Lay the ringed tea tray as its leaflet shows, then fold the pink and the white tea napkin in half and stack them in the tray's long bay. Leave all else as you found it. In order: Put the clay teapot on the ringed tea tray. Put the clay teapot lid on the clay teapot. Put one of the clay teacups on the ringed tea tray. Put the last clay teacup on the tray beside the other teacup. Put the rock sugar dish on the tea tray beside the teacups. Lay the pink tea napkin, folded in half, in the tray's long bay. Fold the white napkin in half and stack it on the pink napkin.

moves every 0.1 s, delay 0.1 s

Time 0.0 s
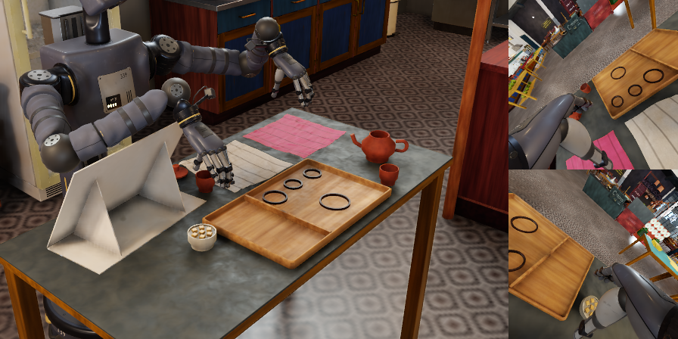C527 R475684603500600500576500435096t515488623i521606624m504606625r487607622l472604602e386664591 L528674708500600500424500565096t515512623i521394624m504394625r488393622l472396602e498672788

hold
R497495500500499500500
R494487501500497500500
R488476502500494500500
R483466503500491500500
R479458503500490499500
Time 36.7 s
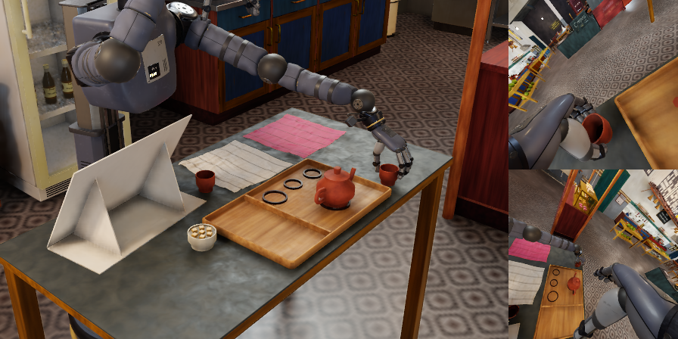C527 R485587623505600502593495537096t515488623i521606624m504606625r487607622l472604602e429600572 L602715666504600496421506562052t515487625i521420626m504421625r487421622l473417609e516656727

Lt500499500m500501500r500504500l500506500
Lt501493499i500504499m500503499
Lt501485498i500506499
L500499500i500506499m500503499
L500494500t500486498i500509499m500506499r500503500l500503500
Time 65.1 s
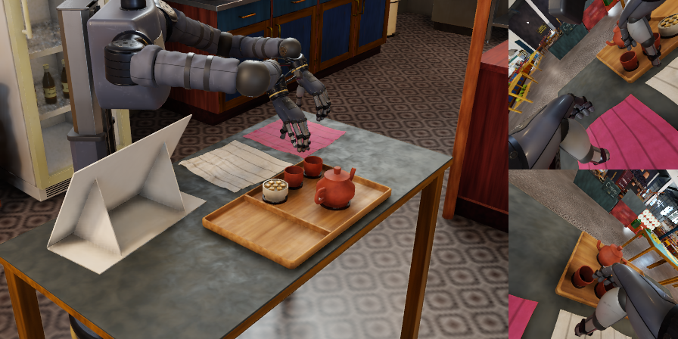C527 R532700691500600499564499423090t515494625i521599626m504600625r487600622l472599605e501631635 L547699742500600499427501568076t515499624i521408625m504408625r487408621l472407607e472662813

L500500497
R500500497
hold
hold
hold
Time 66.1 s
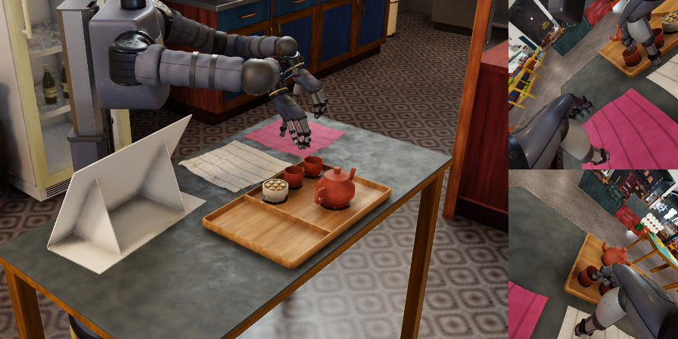C527 R533700692500600499565499424090t515494625i521599626m504600625r487600622l472599605e502631636 L546699744500600500426500567083t515502625i522403626m504405625r487419620l474414609e470662814

Lt500510499i502491499m502488500r503542454l506550462
Lt500506499r502522456l504531451
Lr501506474l501507464
Ll500498487
Ll501500498
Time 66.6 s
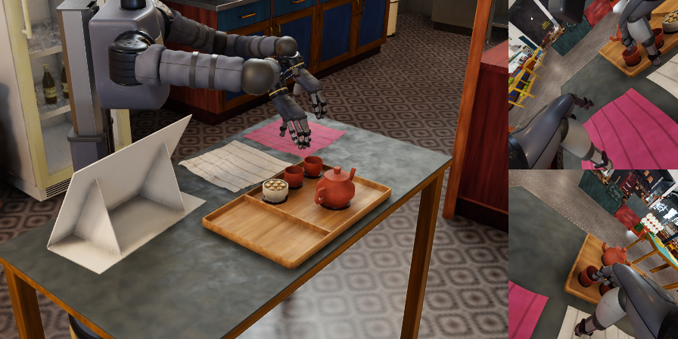C527 R532700692500600499565499424090t515494625i521599626m504600625r487600622l472599605e502631636 L546699744500600500426500567096t515512623i524396625m506394625r490460567l479461562e470662814

Ri500501500 Lr500500499l500500498
Rt500498500i500502500m500501500r500490500l501498501
Rt500496499i501504499m501503500r500467493l502477505
Rt500494499i502505499m502505500r502443467l506449493
Rm502506500r503451450l507442466
Rr503474456l504465453
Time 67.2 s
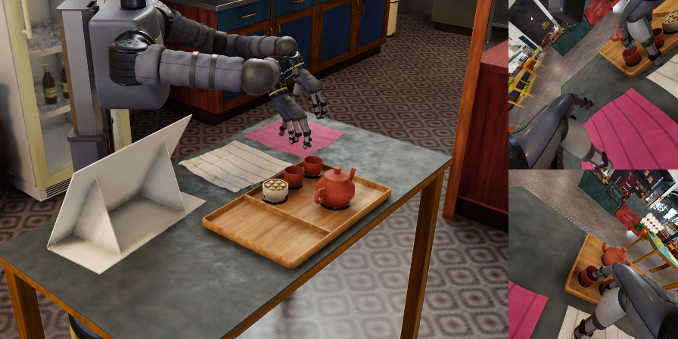C527 R533700692500600499565499424096t515489623i523605624m506604626r489545593l477550599e502631636 L546699744500600500426500567096t515512623i524396625m506393625r490460566l478461560e470662814

Rr501495477l502489462
Rl500500485
Rr500500495l500500494
Rr500501496l500500498
R500500500500499500500t500509501i500495501m500495500l500501498 L499500500500501500500t500490502i500505501m500505500
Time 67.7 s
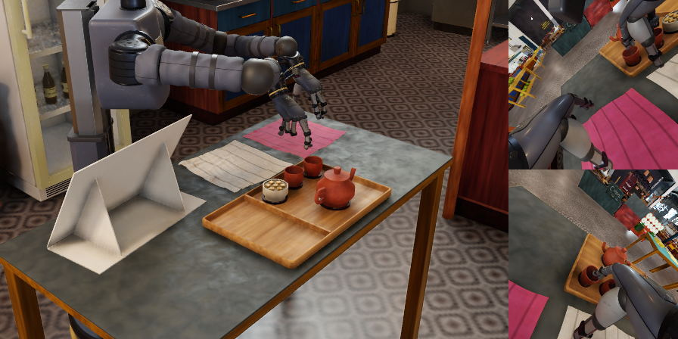C527 R533700692500600499565499424096t515488623i523606624m506607626r490540567l478539561e502631636 L546699744500600500426500567096t515512623i524396625m506393625r490460566l478461560e470662814

R502500503500497500500t500511501i500488501m500488500r500500499 L498500502500503500500t500484502i500512501m500512500
R504501507500493500500t500512501i500487501 L496501504500506500500t500485501m500512500
R507502511500488500500t500505500i500489500m500489500 L493502506500511500500t500494500m500512500
R510502514500485500500t500505500i500496500m500495500 L490503508500514500500t500498500i500500499m500505500
R511502517500483500500t500504500i500498500m500495500 L489503510500516500500t500499500i500502500m500504500
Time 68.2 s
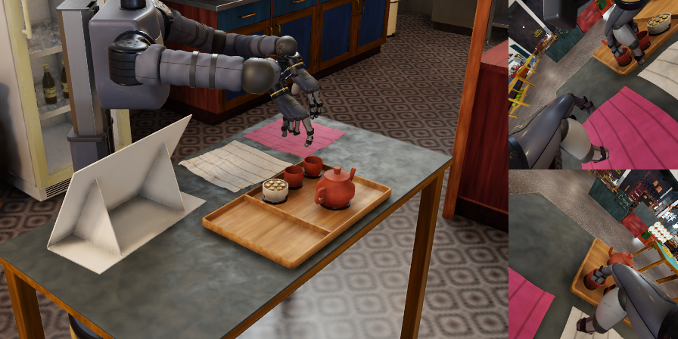C527 R535701697500600499577499436075t515501624i523590626m506592626r490540566l479539560e503631637 L543700747500600500437501578074t515497625i523408626m506409625r490460566l478461560e468662816

R511503518501481500500t500505500m500499500r500500499l500500499 L489504510500517500500i500503500m500502500
R511503518501481500500t500510500i500496500m500496499r500500498l500500498 L489504511500517500500t500501500i500499500m500501500
R511503517500482499500t500504500i500499500m500498500r500500499l500500499e500495502 L489503510500517500500t500495500i500501500m500503500r500500499l501500499
R511502517500481499500t500498500m500499500r500500501l501500500e501494505 L489503510500517501500t500500499m500501500r500499500
R511502517501481500500r500500501 L489504510500517501500t500496500m500502500r500500499e498500503
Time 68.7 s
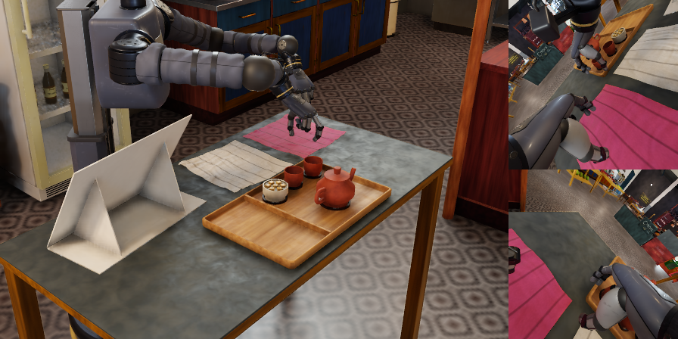C527 R542703706500600499594499467065t515508624i523588626m506589625r490540565l478539559e503629640 L537702752500600499465501593068t515494625i523410626m506411625r490460566l479461559e465660819

R511503517501482500500 L488504510500517500500t500502500m500499500r500500501
R512502517501482500500 L489502510500517500500
R510504517500481500500 L488504510500517500500
R511503517500481500500 L489503510500517500500
R511503518501481500500 L489504510501518500500
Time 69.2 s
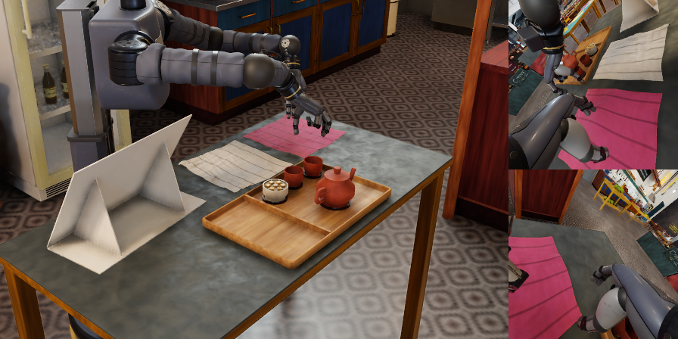C527 R548704715500600499600500501069t515504624i523589626m506589625r490540566l479539559e503630641 L531704758500600499496501600070t515495625i523410626m506411625r490460566l479461559e464660820

R511503517501482500500 L489504509501518500500
R511503517501482500500 L489504509500517501500
R511503517500481500500 L489503509500517501500
R511503517500481500500e500501509 L489503510500517500500
R511503517501482500500e500501510 L489504510500517500500
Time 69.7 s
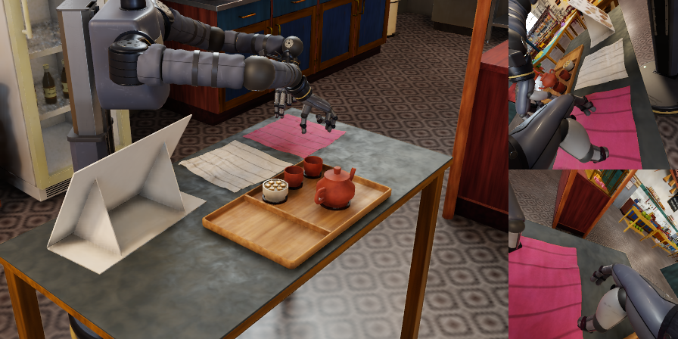C527 R554706725500600499593501536069t515504624i523589626m506589625r490540566l479539559e503632645 L525706763500600499528501596070t515495625i523410626m506411625r490460566l479461559e465660820

R511503517501482499500 L489504510501517500500
R510503517500481500500 L489503509501517500500
R511503515500482500500 L489503509500516500500
R510502514501484500500 L490503508500514501500
R507502511501488499500 L493503506501511501500
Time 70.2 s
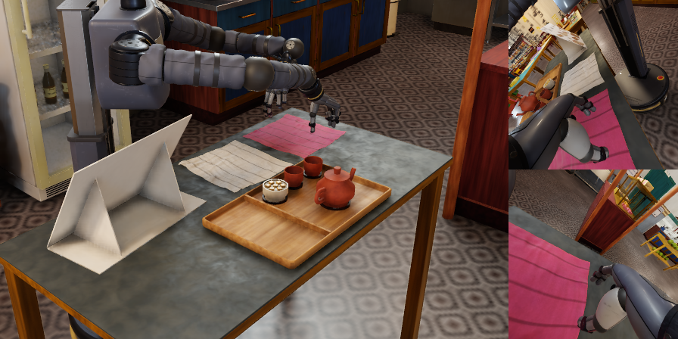C527 R560708734499600500577501564069t515504624i523589626m506589625r490540566l479539559e502636652 L519708768500600500556500583070t515495625i523410626m506411625r490460566l479461559e466659819

R504501508500492499500 L496501504500507500500
L498500502500503500500
R501500500500499500500
hold
hold
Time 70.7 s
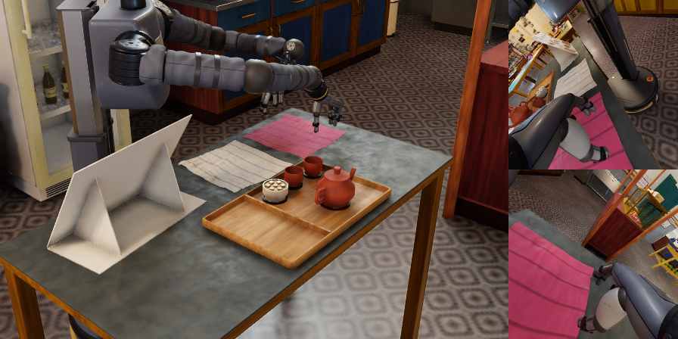C527 R561708736500600500572500569069t515504624i523589626m506589625r490540566l479539559e502638654 L518708769500600500561500579070t515495625i523410626m506411625r490460566l479461559e466659819

R499506500e498511499 L500506500
R499513500e497519500 L500513500
R500520500e495524503 L500520500
R500523500e494524504 L500524500
R500521500e494520505 L499522500
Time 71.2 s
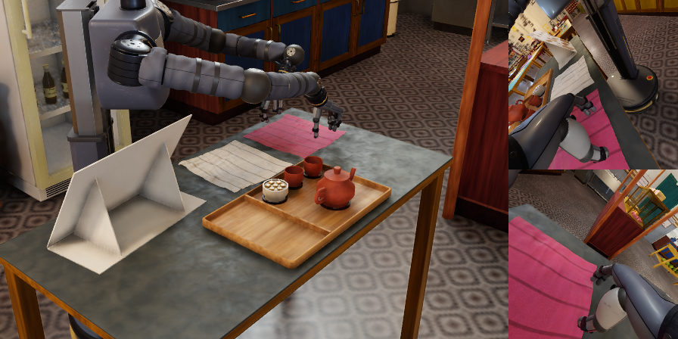C527 R561716736500600500572500569069t515504624i523589626m506589625r490540566l479539559e500647655 L518716769500600500561500579070t515495625i523410626m506411625r490460566l479461559e466662818

R500516500e495515504 L499516499
R500511500e496511503 L500511499
R500508500e497509502 L500508500
R500505500 L500504500
hold
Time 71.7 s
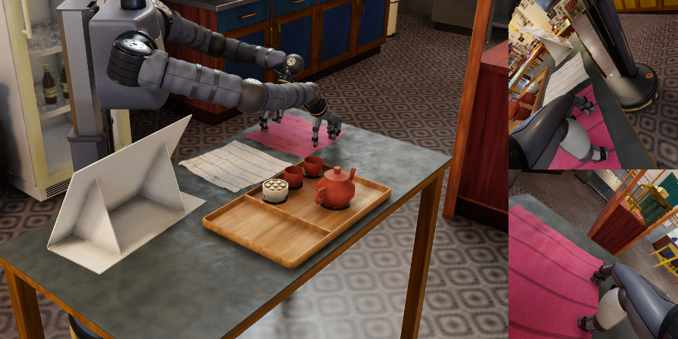C527 R561721736500600500572500569069t515504624i523589626m506588625r490540566l479539559e498653656 L518722769500600500561500579070t515495625i523410626m506411625r490460566l479461559e465664817

Lt500496500m500503500r500500499
Rm500501500 Lt500489500i500503500m500506500r500500497l500499498
Lt501482499i500507500m500509499l500500497
L500502500i500507500m500509499r500500497
Rm501502501 L500503500t501491499i500507499m500506499r500500497l501500498
Li500507499m500505500r500500497l501499498
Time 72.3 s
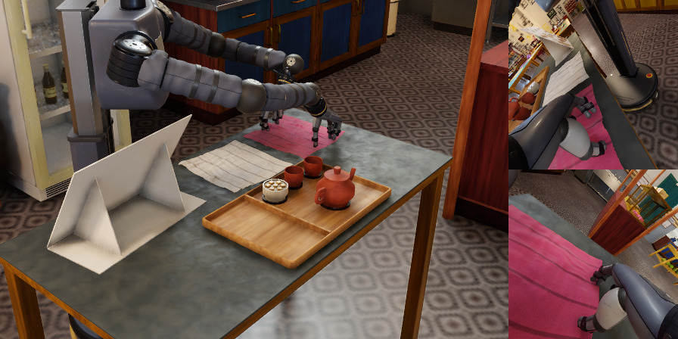C527 R561721736501600500572499569070t515504624i523589626m506589625r490540566l479539559e498653656 L518722769500600500561500579050t516481624i524414626m506420624r490460563l479461556e465664817

Lt500499500r500500497l501499498
Li500505500r500500497l500500498
Lm500502500r500499498l500499499
Lr500498500
Lt499500500l500500501
R500502500 Lm500500501r500500502l500501502
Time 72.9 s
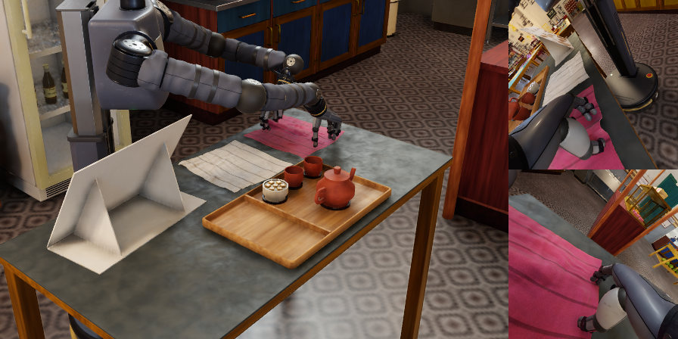C527 R561721736501600500572499569070t515504624i523589626m507589625r490540566l479539559e498653656 L518722769500600500561500579044t515481624i524419625m506425624r490459560l479460554e465664817

R500503500t500505500i500496500m500495500 Lt500497500i500505500m500502500r500500502l500501502
Lt500491499i500508500m500504500r500500501
Rt500505500 Lt501484497i499511499m500508498r499499498l500499499
Rt500505500i500496500m500495500 Lt501484497i499511499m500507498l501499498
Rt500505500 Lt501488497i499512498m500507498r500500497
Rt500505500i500496500 Lt500493499i500511499m500505500r500499497l500499498
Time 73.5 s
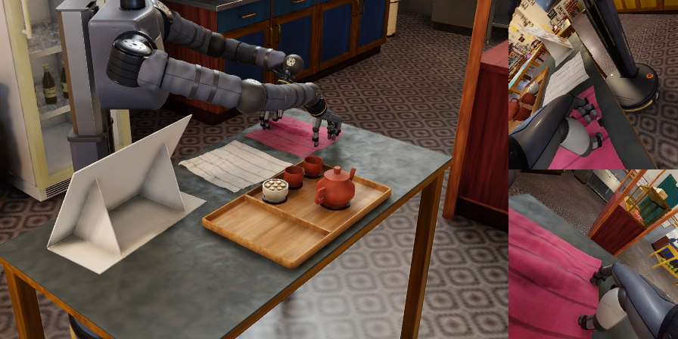C527 R561721736501600500572499569062t515508624i523584626m507588625r490540566l479539559e498653656 L517722769500600500561501579024t516467622i523425625m506432623r490458560l479459554e465664817

Rt500505500i500496500m499500500 Lt500495499i500509499m500505500l500500498
Rt500505500i500496500 Lt500496499i500508499m500504500r500499498
Ri500495500 Lt500495499i499509499m500504499r500499498l500499498
Rt500505500 Lm500504499
Lt500496500i500507499
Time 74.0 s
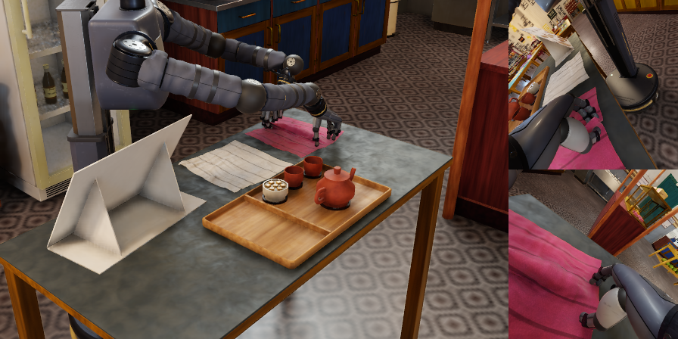C527 R561721736501600500572499569057t515512624i523581626m506588625r490540566l479539559e498653656 L518722769500600500561501579008t516459620i523433624m506439623r490457556l478459551e465664817

Rt500504500i500495500 Lt500497500i500507499m500503500
Rt500504500 Lt500497499m500503500
Lt500496499i499506499m500504500
Rt500499500i500495499m501500500
Ri500495499 Li499505499m500503500
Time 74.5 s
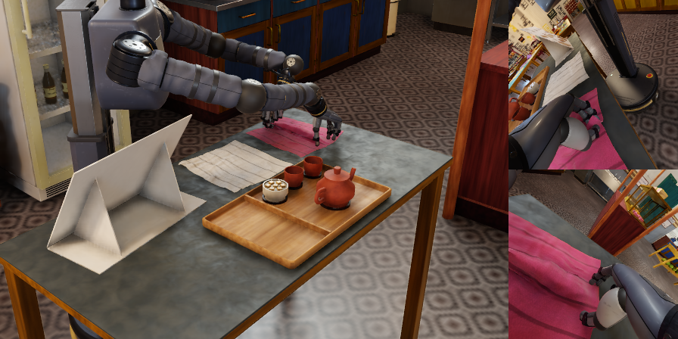C527 R561721736501600500572499569055t515513625i523580626m506587625r490540566l479539559e498653656 L518722769500600500561500579000t516456620i523439624m506443623r490457556l478458551e465664817

Ri500495500 Lt500496499i500505499m500504499
Ri500496500 Lt500495499
Ri500496500 Li500505499m500504499
Ri500495500 Lm500505498
Ri500495500 Lt500494498i499505499
Ri500495500
Ri500494500 Lm499506498
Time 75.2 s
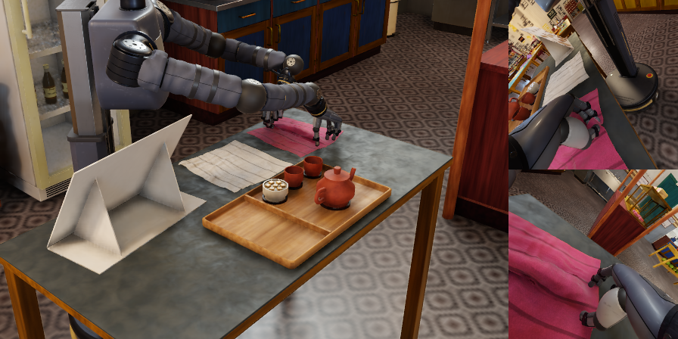C527 R561721736501600501572499569052t515513624i524573626m507587625r490540566l479539559e498653656 L518722769500600500561500579000t516456621i523442624m506444624r490457556l478458551e465664817

Ri500494500 Li499506498
Rt500505500i500496499m500497500 Lt500493497
Rt500512499i500493498m499494500r500501498l500500498
Rt501519497i499490497m499491499r500500497
Rt501519497i499491498m500491499l500500497
Rt501515497i499493499m500491499r500500497
Rt500508498i500494499m500491499r500500497l501501498
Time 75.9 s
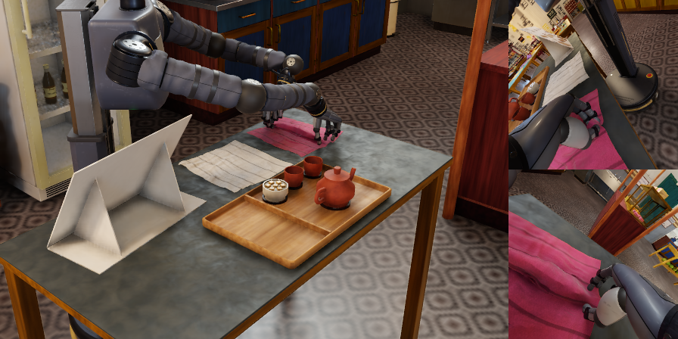C527 R561722736501600500572499569026t516530622i523562624m506581624r490540563l479539557e498653656 L518722769500600500561500579000t516456621i523442624m505445624r490457556l478458551e465664817

Rt500506499i500494499m500492499r500500497l501501498
Rt500505499i500495499m500492499r500500497l501501498
Rt500504500i500495500l500500498
R500501500t500504499m500494499r500501497l500500498
Rt500504500i500496500m500494500l500500498
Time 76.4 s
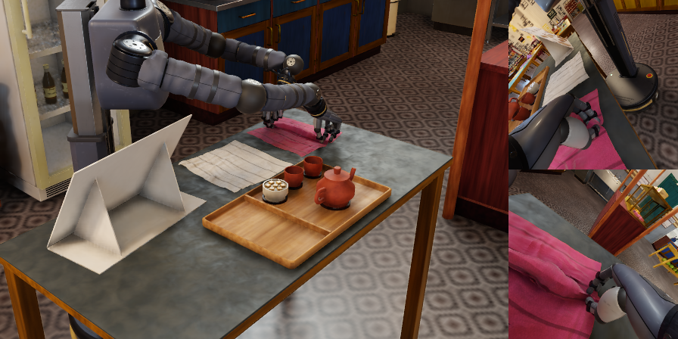C527 R561722736500600500572500569009t516538621i523554623m506572623r491540559l479540554e498653656 L518722769500600500561500579000t516456621i523442624m505445624r490457556l478458551e465664817

Rt500504499i499496499
Rt500505499i499495499m500496500r499501498l500501499
Rt500505499i499494499m500496500
Rr499501499l500501499
Rt500507498i499493498m500497499r500502499l500501499
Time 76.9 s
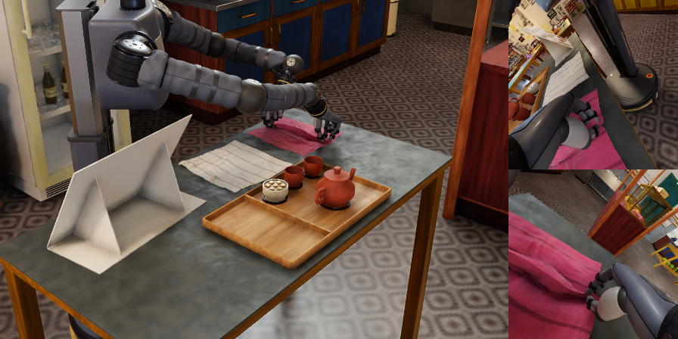C527 R561722736500600500572500569003t516540621i523553624m506564623r490541556l479541551e498653656 L518722769500600500561500579000t516456621i523442624m505445624r490457556l478458551e465664817

Rt501508497i499492498m500497499
hold
Rt501508497
Rt501509497i498492497m500499500
R499501500m500499500 L501501501
R499500500t501510497i498491497m500498500 L501500501
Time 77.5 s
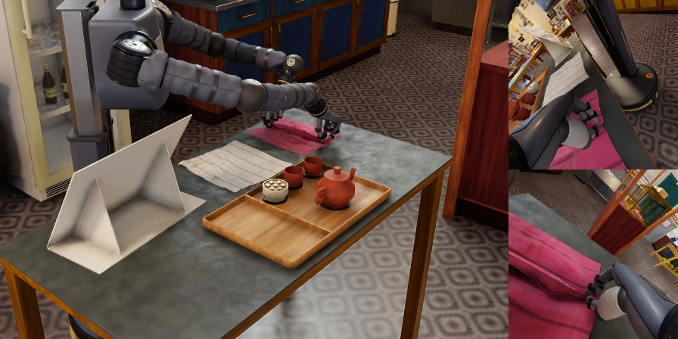C527 R561721736500600500572500569001t516540622i524552625m506560622r490543556l478542551e498653656 L518722769500600500561500579000t516456621i523442624m505445624r490457556l478458551e465664817

R500499500 L501499501
R500497500 L501497501
R500493500t501510497i497490497m500499500 L500493500
R501488500m500499500 L500488500
R500483500t502510496m500498500 L500483500
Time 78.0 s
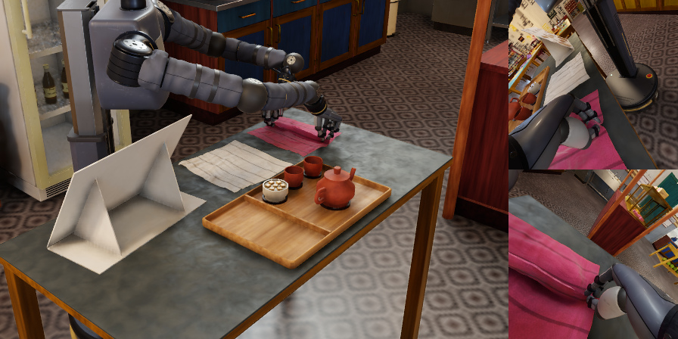C527 R561719736500600500572500569000t514542622i524551626m506559622r490543556l478542551e499651655 L518719769500600500561500579000t516456621i523443624m505445624r490457556l478458551e465663817

R500481499t502511496i497490496 L499481500
R500484499i497489496m500498500 L499484500
R500489500 L500489499e502492503
Rt503512496 L500494500e502494502
Rm500499500
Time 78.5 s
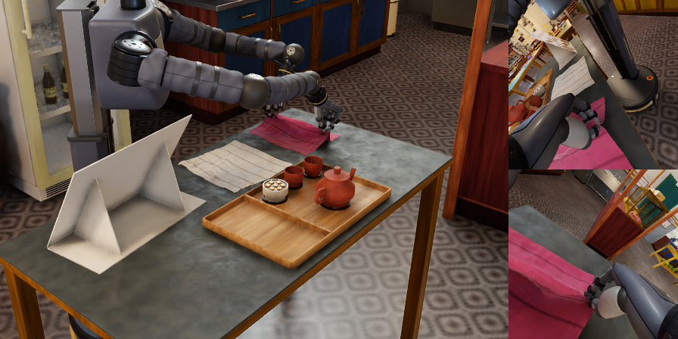C527 R561712736500600500572500569000t514542622i524550626m506557623r490543556l478542551e500648653 L518712769500600500561500579000t516456621i523443624m505445624r490457556l478458551e466660819

hold
Rm500498500
R500497499m500498499 L500498499
R501488498i497489495 L501489498
R503477496t503512495 L502477496
R505465494500499500500 L503464494
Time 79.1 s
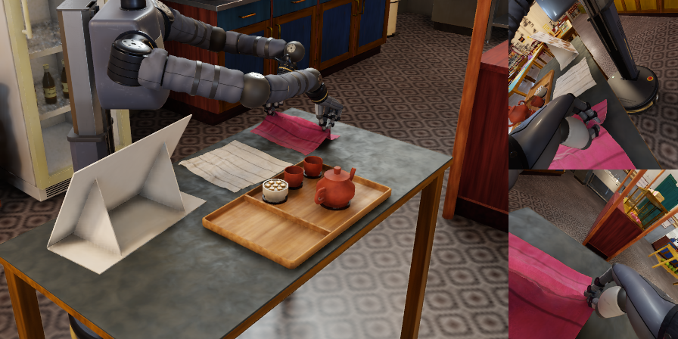C527 R562707735500600500572500569000t514543622i525549625m506557623r490543556l478542551e501646652 L518707768500600500561500579000t516456621i523443624m505445624r490457556l478458551e467659819

R506456494500498500500t503512496i495490496e506476493 L504456491500499500500
R508452495500496500500e505473495 L504453488500496500500
R509453496500493500500 L502453485500493500500
R511455498500490500500 L500455482500490500500
R511459499500489500500i497489495m499497499 L500459482500489500500
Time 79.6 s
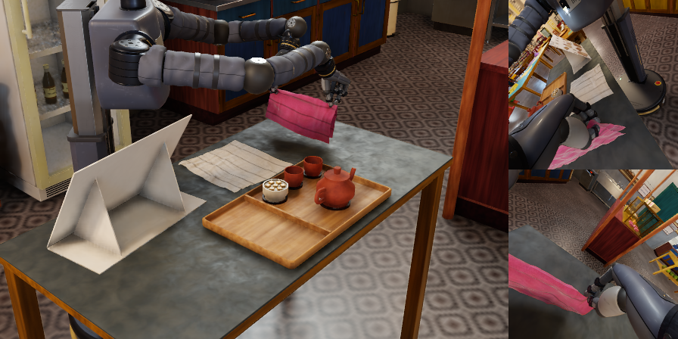C527 R566682733500600500565500576000t513544623i524550626m506557623r490543556l478542551e503634650 L520682761500600500553500585000t516456621i523443624m505445624r490457556l478458551e471652819

R509469500500491500500 L500469485500491500500
R506481501500493501500e499487510 L499481490500493501500
R503491500m500497499 L499491495
Ri495490496 L500498499
hold
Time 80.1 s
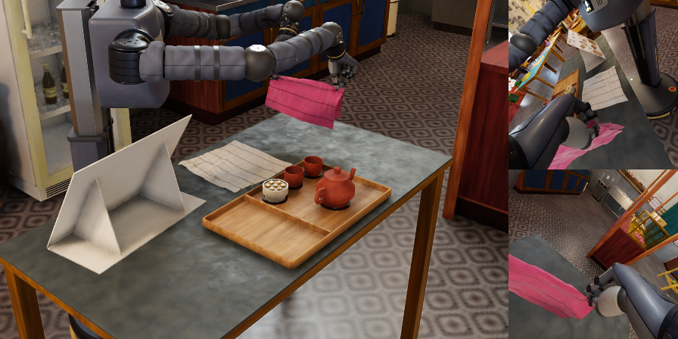C527 R569673733499600500556500583000t513544623i525549625m506557623r490543556l478542551e503628654 L520673757500600500544500590000t516456621i523443624m505445624r490457556l478458551e473649818

hold
Rt504512495m500497499
R500500500
B500500499
B500500490
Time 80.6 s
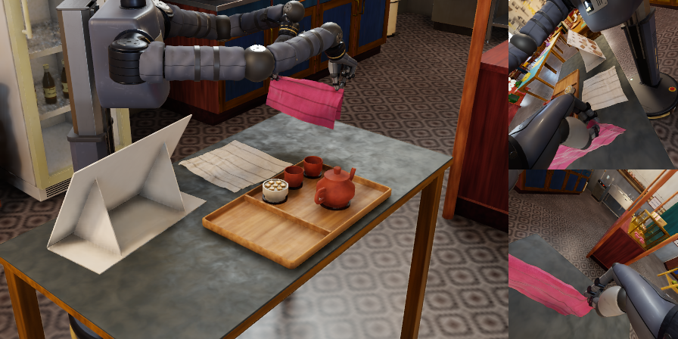C527 R569673733500600500556500583000t513544623i524549625m506556623r490543556l478542551e503629654 L520673757499600500544500590000t516456621i523443624m505445624r490457556l478458551e473649818

B500500475
R501500498 L500500498 B500500458
R501500496 B500500445
L500499497 B500500436
R500499497 B500500432
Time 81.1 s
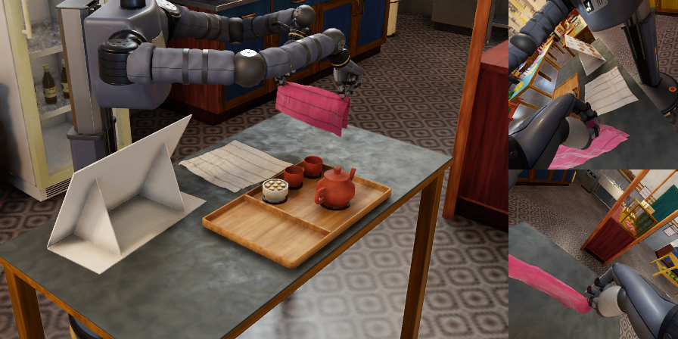C527 R572673705499600500569500572000t513544623i524549625m506556623r490543556l478542551e494629638 L527673737499600500558500582000t516456621i523443624m505445624r490457556l478458551e491649805

B500500431
L499500500 B500500435
B500500443
R500500501 B500500455
L500500502 B500500470
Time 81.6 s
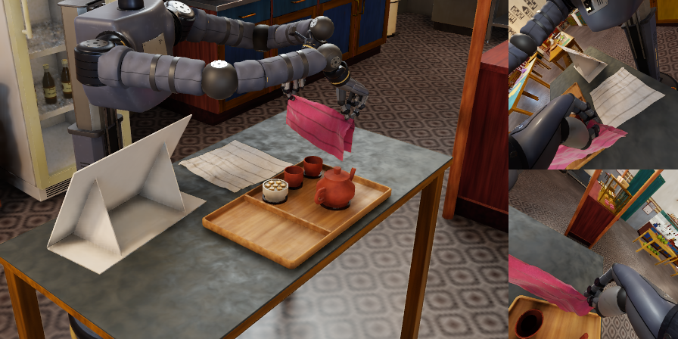C527 R568673667500600501584500555000t513544623i524549625m506556623r490543556l478542551e477629620 L532673708500600501575500566000t516456621i523443624m505445624r490457556l478458551e512649783

B500500486
R500500504 L500500504499500500500
R500500503
hold
hold
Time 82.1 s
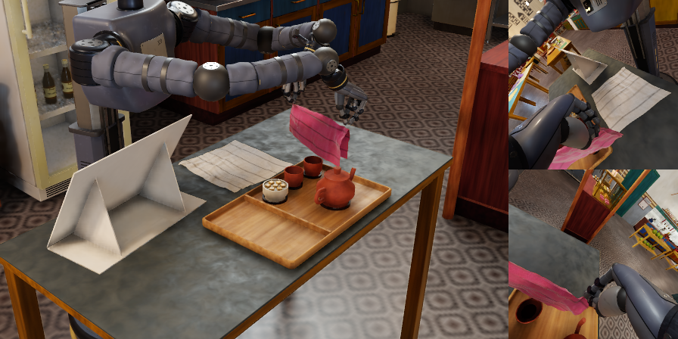C527 R567673664500600500585500553000t513544623i524549625m506556623r490543556l478542551e475629618 L532673706500600500576500565000t516456621i523443624m505445624r490457556l478458551e513649781

hold
R500500500
Re499493499
Re501485499
Re500480499 Le500501500
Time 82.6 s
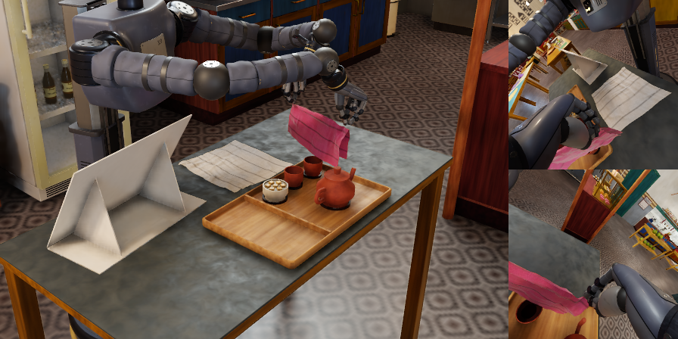C527 R567673664500600500585500553000t513544623i524549625m506556623r490543556l478542551e475626618 L532673706500600500576500565000t516456621i523443624m505445624r490457556l478458551e513649781

Re499478501
Re500480503
Re500480505
Re500481506
Re500482507
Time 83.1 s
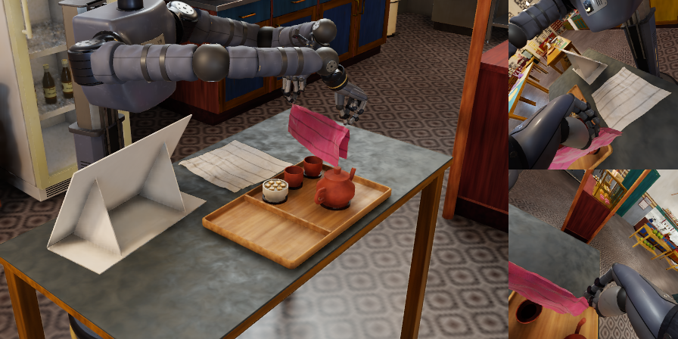C527 R567673664500600500585500553000t513544623i524549625m506556623r490543556l478542551e475615620 L532673706500600500576500565000t516456621i523443624m505445624r490457556l478458551e513649781

Re500484508
Re499484509
Re498484510
Re499486511
hold
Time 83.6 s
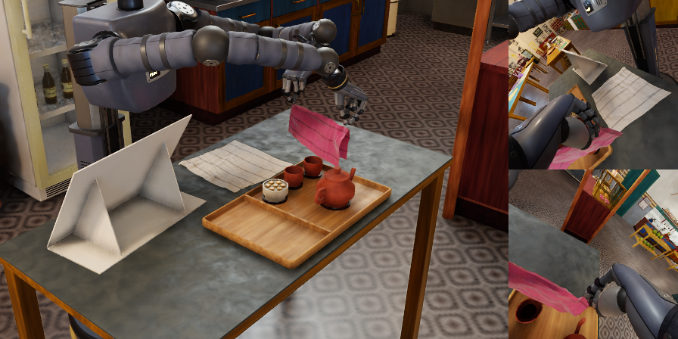C527 R567673664500600500585500553000t513544623i524549625m506556623r490543556l478542551e475606625 L532673706500600500576500565000t516456621i523443624m505445624r490457556l478458551e513649781

Re499495504
hold
hold
hold
R497496492500499500500 L497496492
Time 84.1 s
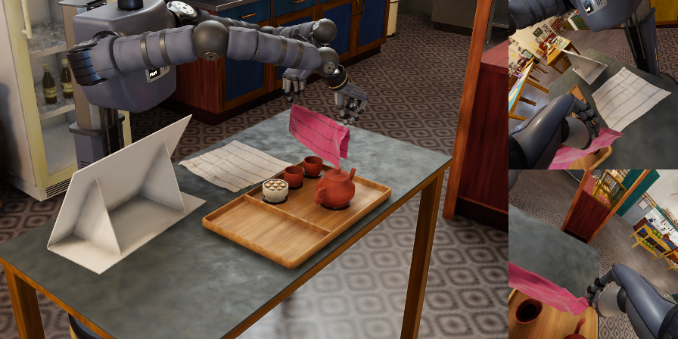C527 R567673664500600500585500553000t513544623i524549625m506556623r490543556l478542551e475605626 L532673706500600500576500565000t516456621i523443624m505445624r490457556l478458551e513649781

R494491483e494497480 L493491482500499500500
R491485471500498499500e490498467 L488485469500498499500
R489482462500497499500e486501460 L484481459501497499500
R487480457500497499500e483502458 L482479453501496499500
R486481455500497499500 L481480452500496499500
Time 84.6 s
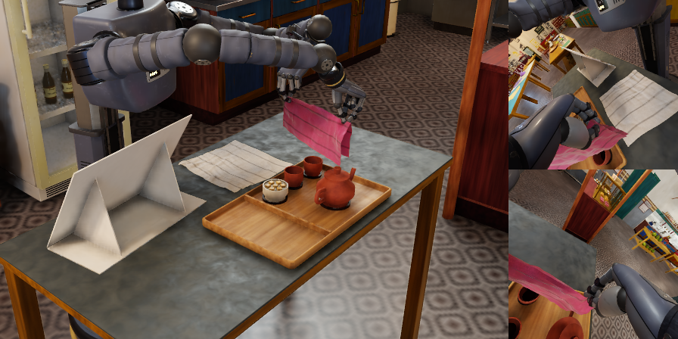C527 R562665649501600500583499556000t513544623i524549625m506556623r490543556l478542551e469604609 L525665689501600501574499568000t516456621i523443624m505445624r490457556l478458551e518648768

R486485454500496498500 L481486451500497499500
R486491454500496498500 L481492450500497499500
R485500453500497499500e481506470 L481500449500496499500
R485507452501497499500e483508473 L481506448500496500500
R486514454501496499500 L481513449500497500500
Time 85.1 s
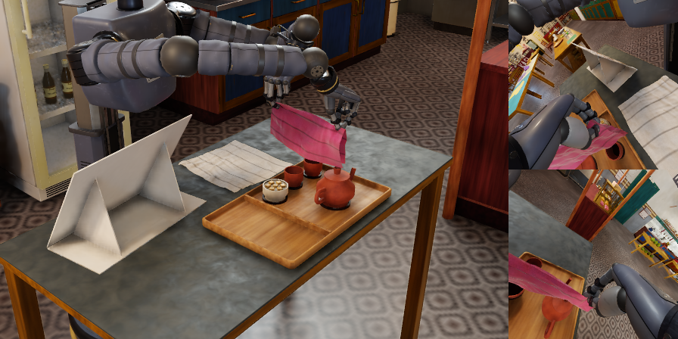C527 R554662624504600501579496561000t513544623i524549625m506556623r490543556l478542551e458606592 L515663662502600502569497572000t516456621i523443624m505445624r490457556l478458551e522646746

R487519455500497499500 L482518451500497499500
R487522457500497499500 L483523454500497499500e494506465
R487523461500497499500 L484525458500497499500e493506469
R490527471 L487527468e492510477
R493529481500499500500 L490530479e492513486
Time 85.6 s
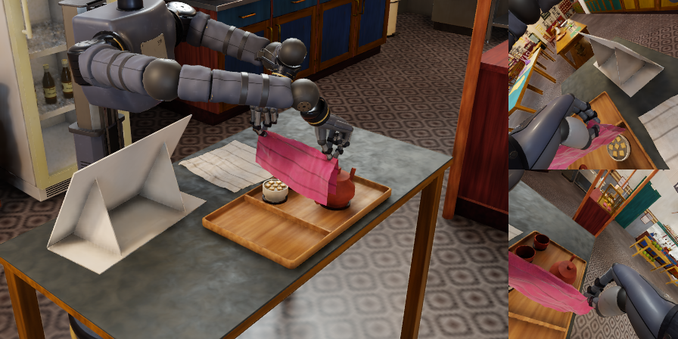C527 R547675602506600501576494565000t513544623i524549625m506556623r490543556l478542551e450617582 L506674638503600503566496575000t516456621i523443624m505445624r490457556l478458551e518649728

R495531489 L494533489499499500500
R495533493 L495534493
R493532491 L493533492
R490529488e493513494 L490531489
R486527484e490510493 L486529485
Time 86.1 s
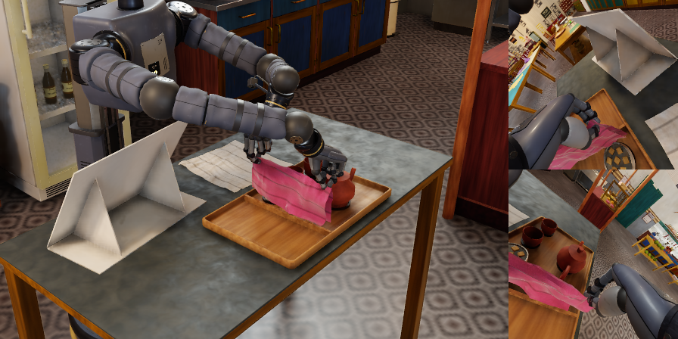C527 R544692597506600501575495566000t513544623i524549625m506556623r490543556l478542551e448626579 L502691632503600503565496576000t516456621i523443624m505445624r490457556l478458551e514658724

R485524482 L484526482
R483522481 L484523482
R483522480 L484524482
R482521479 L484522482
R482519478 L483521482
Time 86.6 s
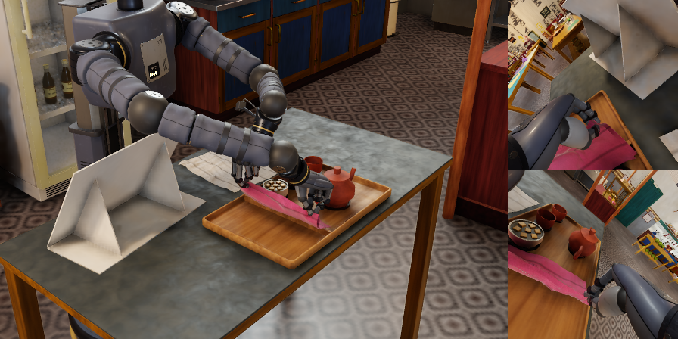C527 R535704586506600501575494566000t513544623i524549625m506556623r490543556l478542551e441633575 L494704622503600503565496576000t516456621i523443624m505445624r490457556l478458551e508663715

R481518478 L483521482e490502484
R481518478 L484520482e494494483
R481519478 L484519482e496490483
R483518479 L484519482e495490482
R485515481 L487516485e494492484
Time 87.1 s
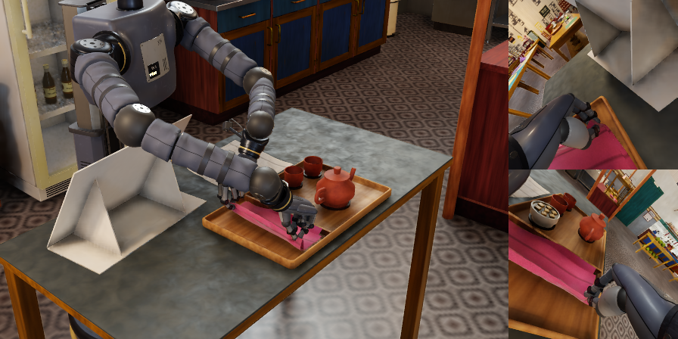C527 R524714574506600501575494566000t513544623i524549625m506556623r490543556l478542551e434639572 L485714612503600503565496576000t516456621i523443624m505445624r490457556l478458551e504660706

R488512486 L490513489e493497488
R494506493 L495507495
L498503499
hold
hold
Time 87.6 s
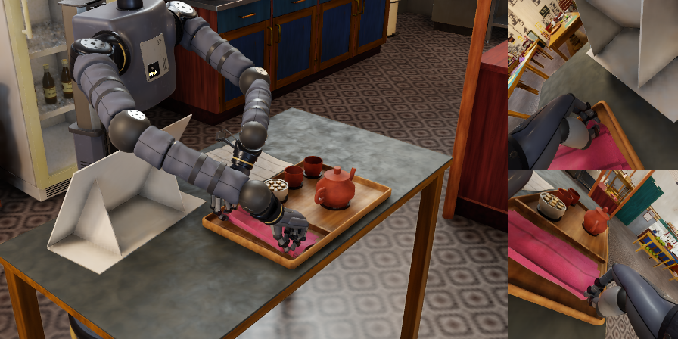C527 R521717571506600501575494566000t513544623i524549625m506556623r490543556l478542551e432641571 L482717609503600503565496576000t516456621i523443624m505445624r490457556l478458551e502659702

hold
Rt503506498i498495498m500499500r500499502l500499501 Lt500497499i500502499m500502499r500501502l500501501
R500500500t503496500i500505500m500503501r500498506l501498505 Lt500506502i501498501m501497501r500501503l501502505
Rt502489502i501512501m501505502r500499506l500499506 Lt499512503i501495501m501494501r500502508l501503506
Rt503487502i501515501m501505502r500498508l501498507 Lt499512503m501493501r500501505l501502507
